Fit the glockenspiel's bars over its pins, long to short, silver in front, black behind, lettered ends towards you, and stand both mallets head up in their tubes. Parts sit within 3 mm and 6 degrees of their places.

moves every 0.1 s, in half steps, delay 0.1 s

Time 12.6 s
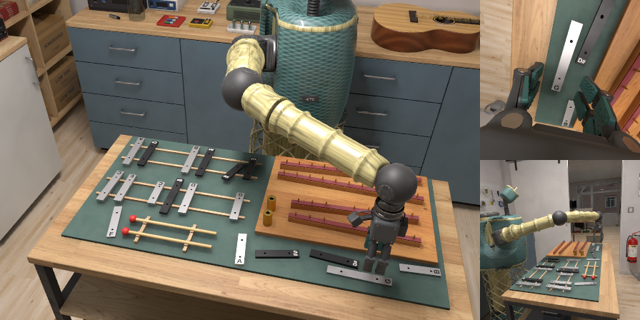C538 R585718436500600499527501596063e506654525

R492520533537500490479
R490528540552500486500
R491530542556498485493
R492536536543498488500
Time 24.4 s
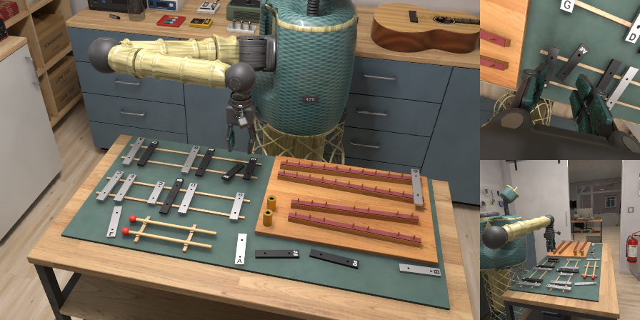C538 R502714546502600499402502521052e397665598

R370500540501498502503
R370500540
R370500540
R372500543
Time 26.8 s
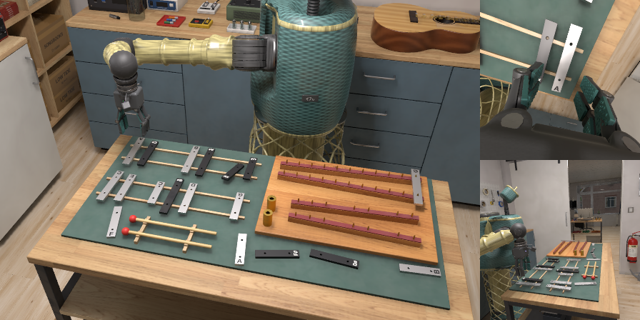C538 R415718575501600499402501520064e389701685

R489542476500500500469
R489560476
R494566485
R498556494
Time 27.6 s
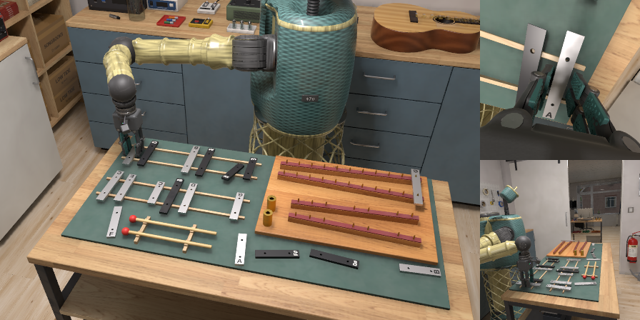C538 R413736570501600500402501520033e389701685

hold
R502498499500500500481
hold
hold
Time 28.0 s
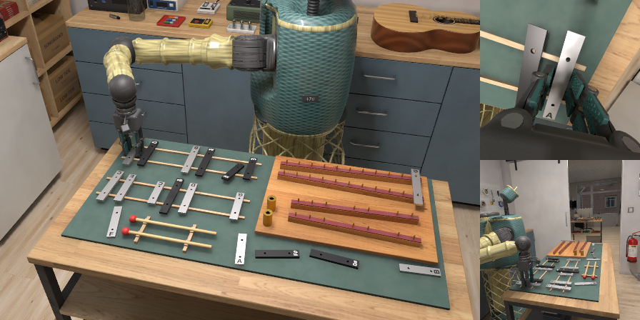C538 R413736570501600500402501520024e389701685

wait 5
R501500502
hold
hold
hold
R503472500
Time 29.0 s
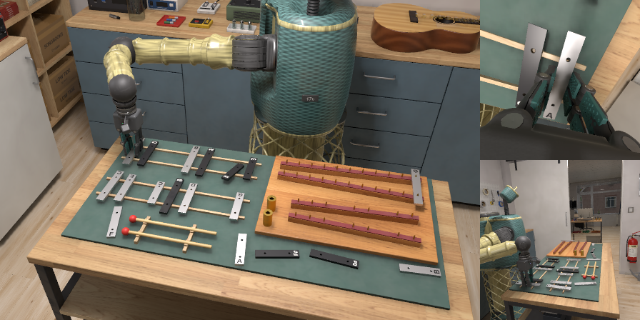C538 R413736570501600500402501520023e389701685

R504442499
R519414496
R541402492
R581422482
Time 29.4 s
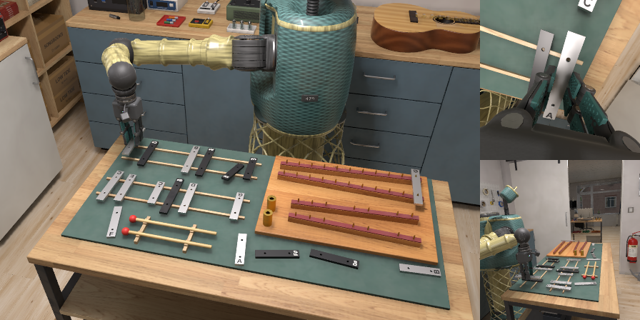C538 R416722569501600499402501521023e388700682

R617456472
R635480466
R639492466500500500500
R638498467
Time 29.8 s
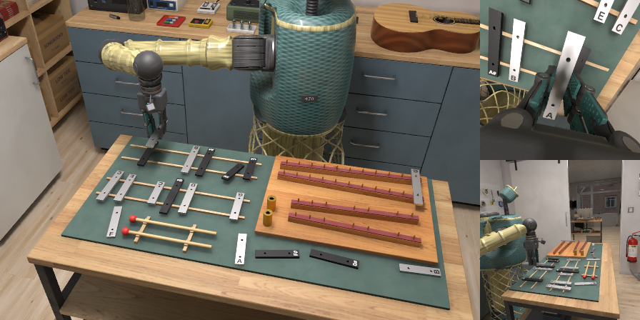C538 R440714563500600499402500521023e384694666

R638500467
R635500466
R634500465e513446368
R635498466e524452359
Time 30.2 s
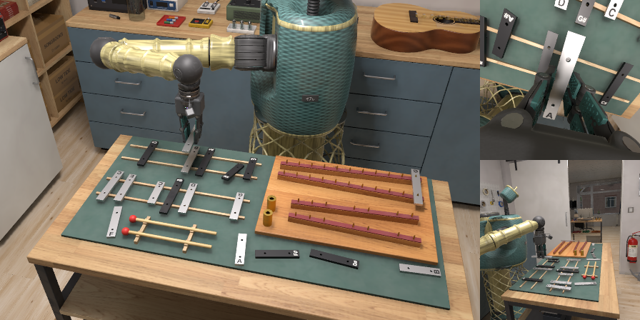C538 R469713556500600499402500521023e384682641

R639498468e537452352
R638498467499502498500e548442354
R635500466e559444356
R638498467e571450354
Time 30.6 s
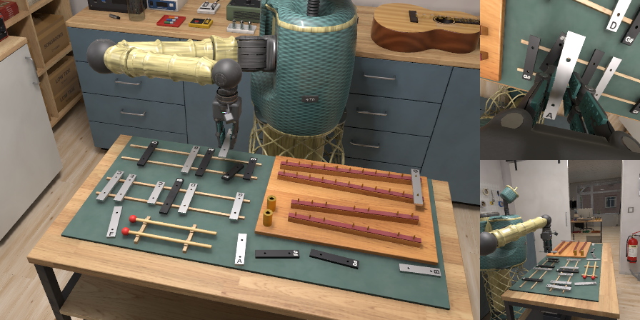C538 R498713549500600499402500521023e391671610

R636498468e583452360
R638498467e594454365
R638498467499502498500e601460372
R638500467e609466378
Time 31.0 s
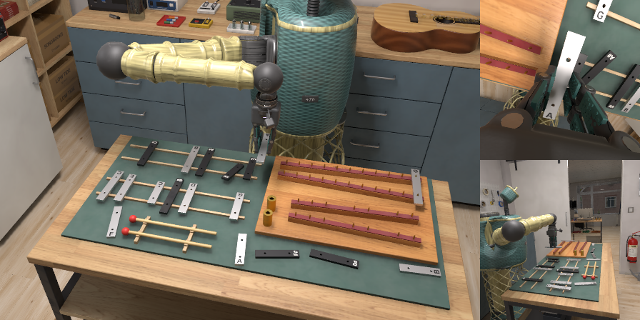C538 R527712542500600500402500522023e409660579

R638500467e614470389
R635498466e616474401
R636498468e622478409
R638500467e626480418
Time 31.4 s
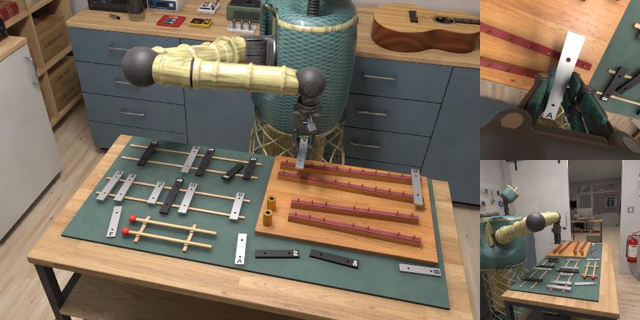C538 R556712535500600500402500522023e434653554

R638500467e628486427
R636498465499502498500
R635498466
R636500468
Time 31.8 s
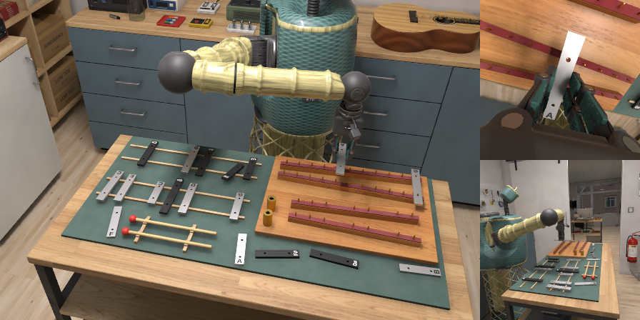C538 R585712527500600500403500523023e462649538

R636500468e632502459
R638500467
R630504467
R610520473
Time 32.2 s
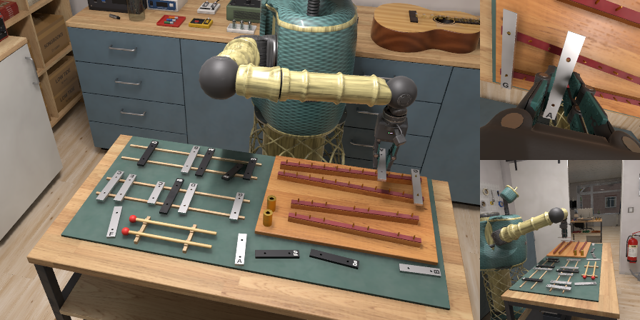C538 R614711520500600500403500523023e491648529

R583540480
R546546488
R516542495
R502526499
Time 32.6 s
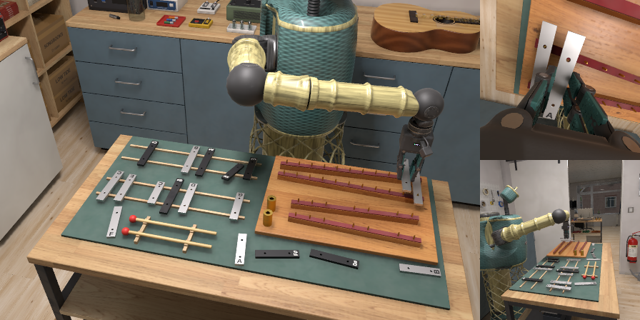C538 R628719517500600500403500523023e509651526

hold
hold
hold
R500504500500502500500
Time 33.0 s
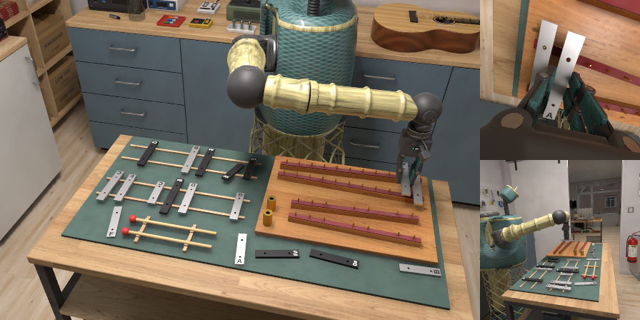C538 R628721517501600499403501523023e509653526

R499512498
R499516498
R499514498
R500516500
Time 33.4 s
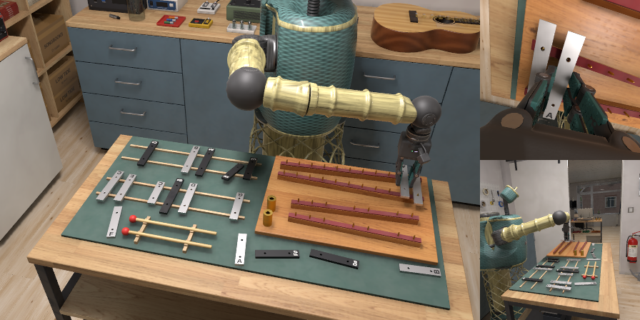C538 R628724516501600499403501524023e509654525

R500518500
R500516500
R500510500
hold
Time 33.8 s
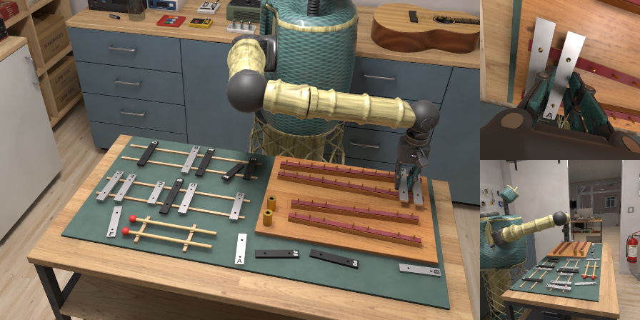C538 R628727516501600499403501524023e509656525

R501502502
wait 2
R503502500498500501510
R503502500498500501504
R500502500
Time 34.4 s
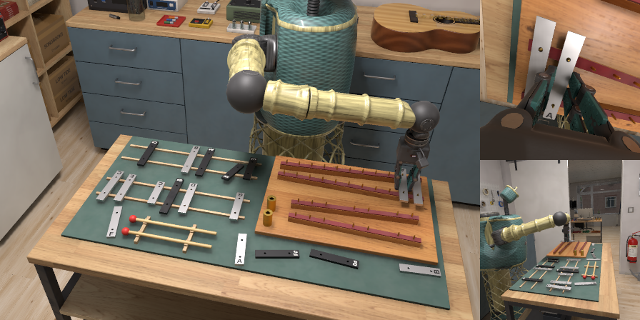C538 R628728516501600500403501524025e509656525

R500500500
R500496500
R500476500
R494454502
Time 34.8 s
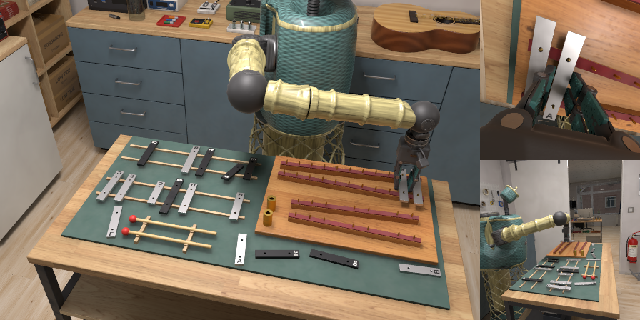C538 R628728516500600499403501524028e509656525

R464438509
R426438518502500499506
R392458523e393484518
R376484528500500500506e377496522
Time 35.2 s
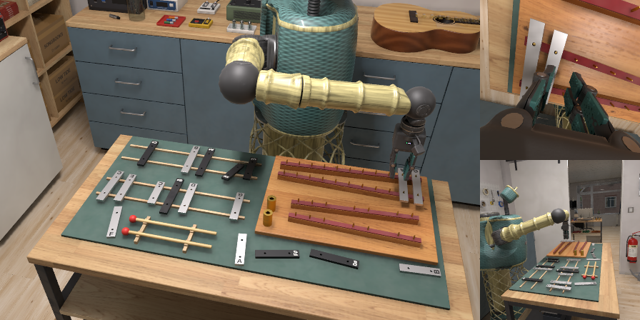C538 R621716518501600499403501524031e501649527

R370496530e372502529
R368498531501500502503
R368500531
R368502531501498502503
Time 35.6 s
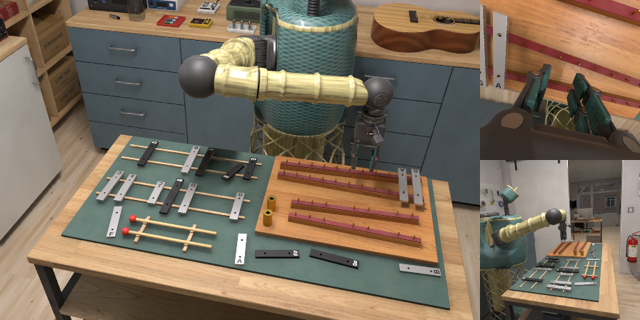C538 R593714525501600498403502524040e473649533

R366500531e373512560
R366500531501500502503e369520568
R368500531e376522575
R367500532502500503503e381522584
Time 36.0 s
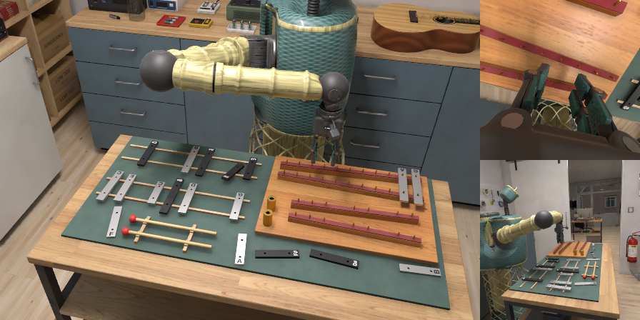C538 R565714531502600498403502523046e445651546

R367500532
R368500531503498500504
R368500531
R370500533e399540618
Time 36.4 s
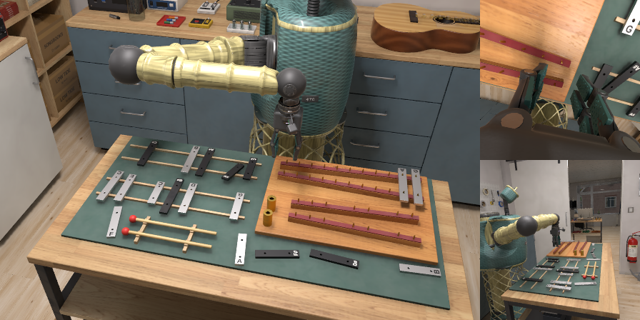C538 R536714538501600499403502523053e419657567

R370500533501500502503e409542626
R370502533501500502506e415544634
R369500536e426550638
R372500539500500503503
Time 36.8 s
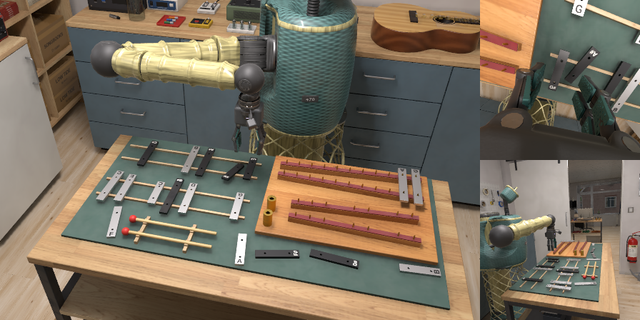C538 R508714545502600499403502522059e398666595

R376502548
R382504556
R394512552
R411518542501498502500
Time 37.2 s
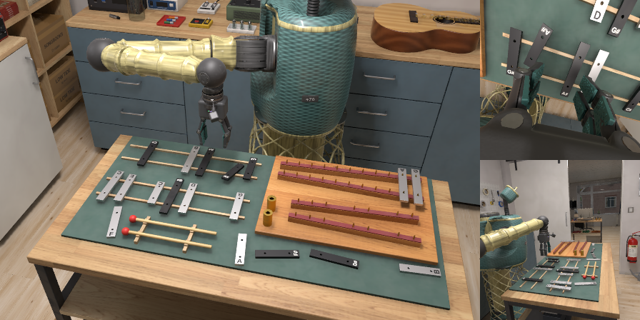C538 R481714555501600498403502522062e386677627

R435518526
R455514516
R476508508
hold
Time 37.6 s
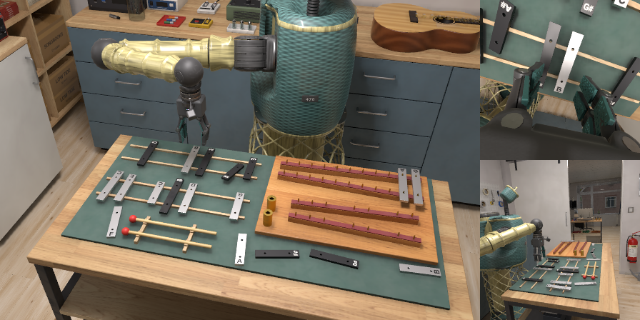C538 R466718561501600499402502521062e383685646

hold
hold
hold
hold
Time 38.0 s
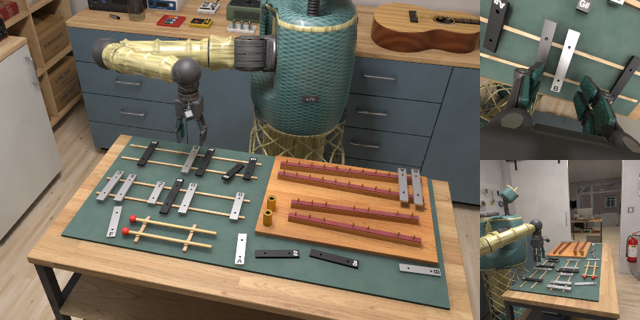C538 R465718562501600499402501522062e383686647

R497520490500500500478
R494544482500500500471
R494562482
R495564486500500500500
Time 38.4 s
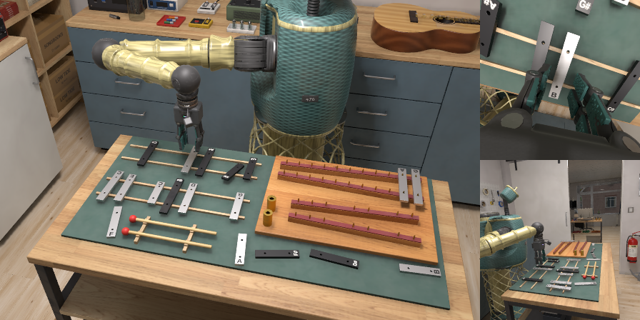C538 R464725559501600499402501522033e383686647

R498554494
R499536498
R500520500
hold
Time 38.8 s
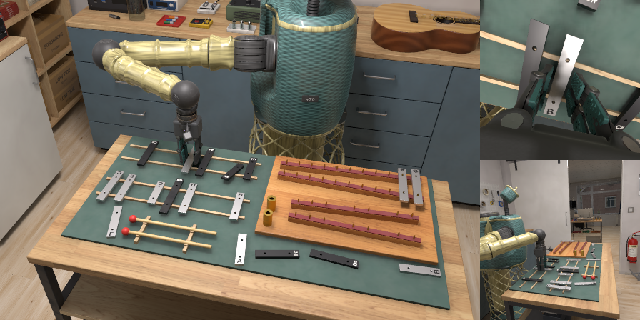C538 R463735558501600500402501522033e383687648

R503500500
R503498500500500500481
hold
hold
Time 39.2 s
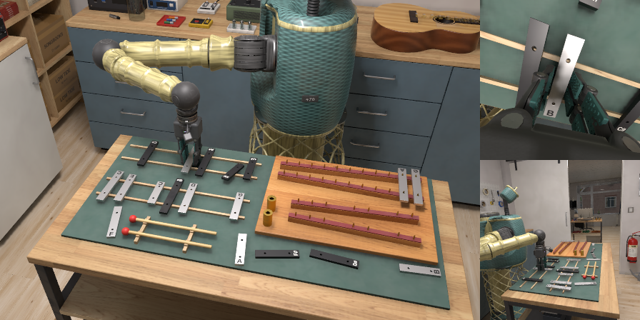C538 R463736558501600499402501522024e383687648

hold
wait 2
R502472499
R504442499
R519414496
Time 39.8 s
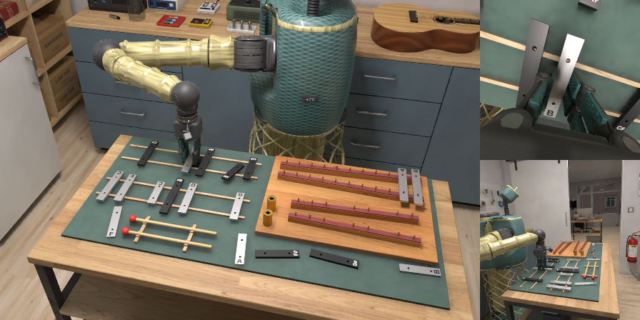C538 R463734558501600499402501522023e383687647

R542402489
R580426480
R614460472e521442372
R630482467e535442354
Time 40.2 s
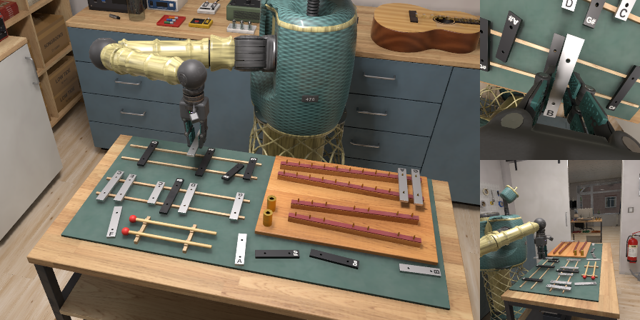C538 R472716556501600499402501522023e384680635

R635494466500502500500e546444351
R636498468e557446352
R636498468e568452354
R638498467
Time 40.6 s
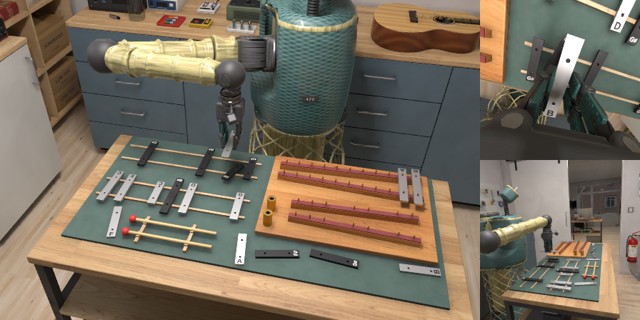C538 R500713548500600499403500523023e394668603

R635500466
R635498466
R636498468e606466381
R636498468e612472389
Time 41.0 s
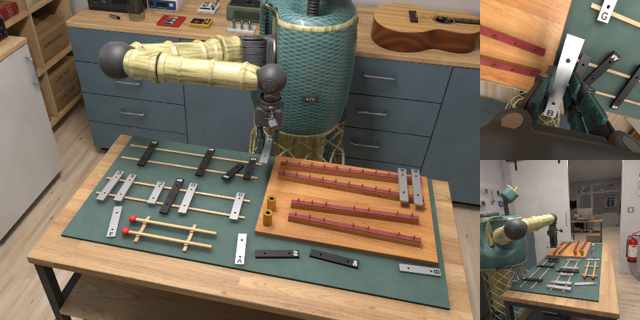C538 R529713541500600500403500522023e414657573

R635500466e614474399
R635498466e623476408
R635500466e625482416
R635500466e625484426
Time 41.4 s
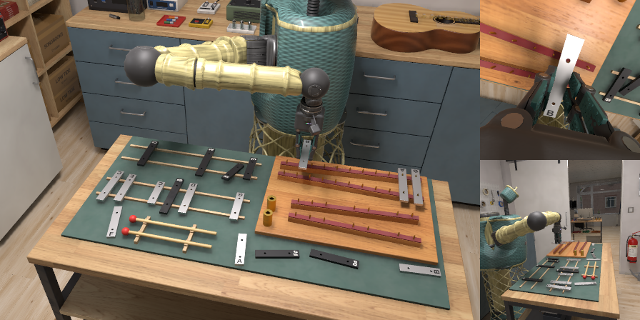C538 R558712534500600500403500522023e440651550

R633500468e626488435
R634498469e628490444
R636498468499502498500e631494452
R635498466e630496460
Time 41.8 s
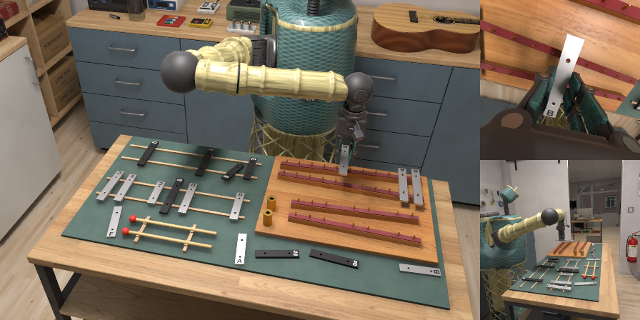C538 R587712527500600500403500522023e468648536

R630502467e626500468
R608520474e604512475
R580540480
R542548489
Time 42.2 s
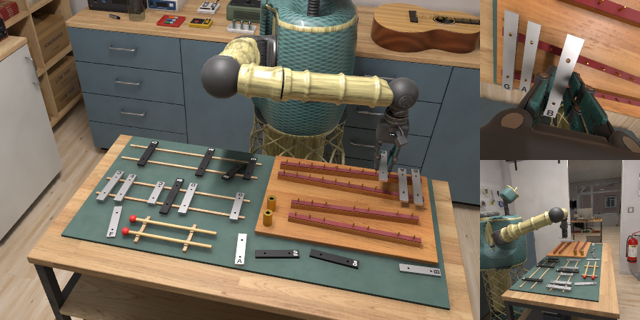C538 R614713520500600500403500523023e494648529

R515542496
R500524500
R500508500
hold
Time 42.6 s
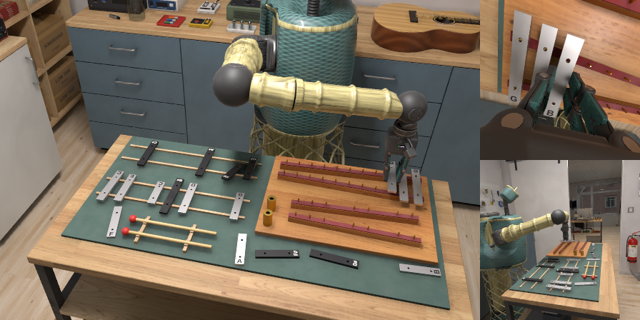C538 R619721519501600500403501523023e500652527

hold
hold
R497500500
R497502500
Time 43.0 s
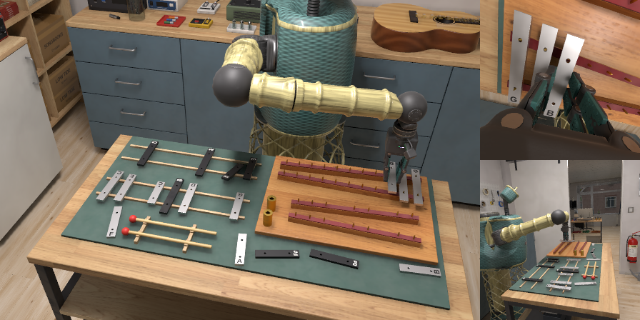C538 R619722519501600500403501523023e500652526

R498506501
R498510501
R498514501
R500516500
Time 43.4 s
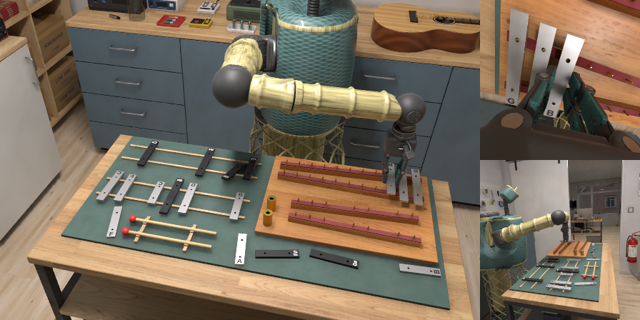C538 R619723519501600500403501523023e499653526

R500518500
R500516500
R500512500
R503506500
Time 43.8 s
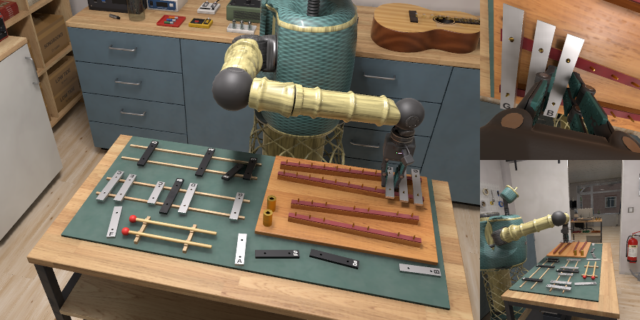C538 R618727519501600500403501523023e499655526

hold
hold
R500502500498500501510
R500502500498500501504
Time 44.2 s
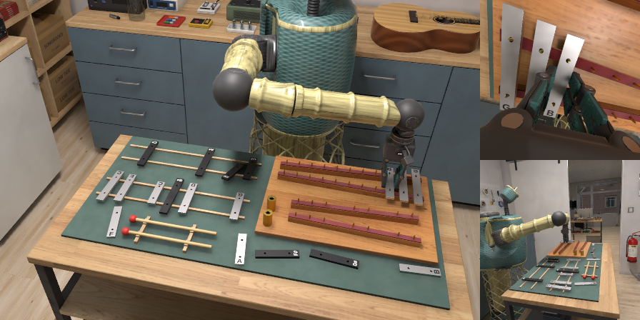C538 R619727519501600500403501523023e500655526

hold
hold
R501494502
R501474502
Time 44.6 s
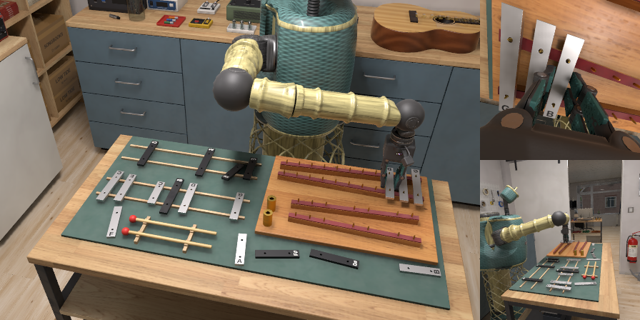C538 R619728519500600499403500523028e500655526

R493454500
R460440500
R421440502502500499505
R390460503e389490526
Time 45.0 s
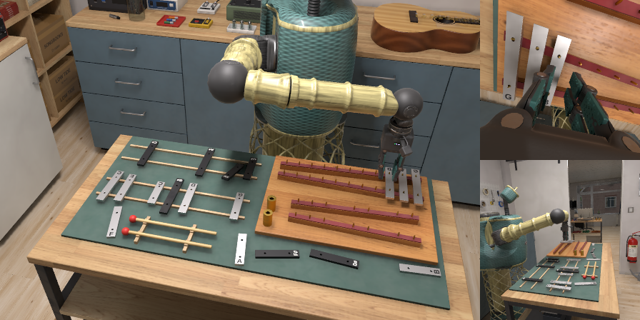C538 R613718519500600499403500523028e496650528

R371484504500500500504e373506530
R366498505
R364500505
R364502505
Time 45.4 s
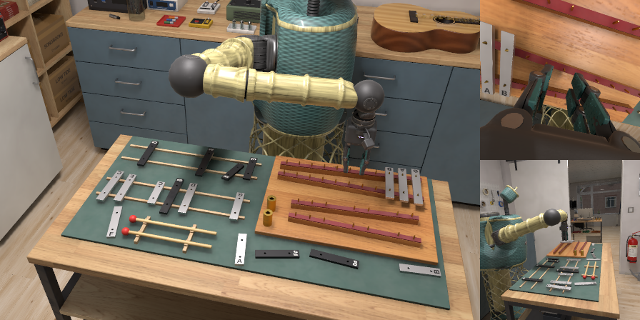C538 R586714520501600499403502523035e470649534

R361502504501502502505
R364502505e380522567
R365500504e381526574
R365500504501500502503e388524581
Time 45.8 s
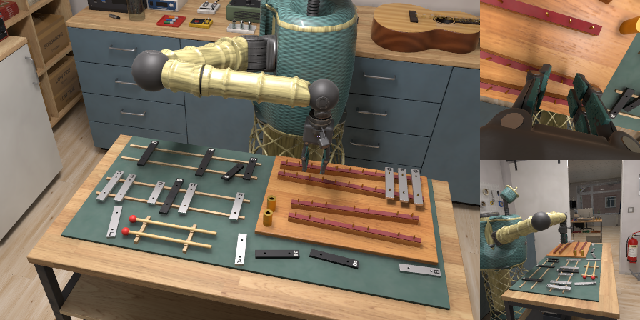C538 R556714521501600499403502524040e442652548

R364500505501500502505e392524589
R364500505501502502500e398528594
R364500505501502502503e404530599
R366500505e416528601
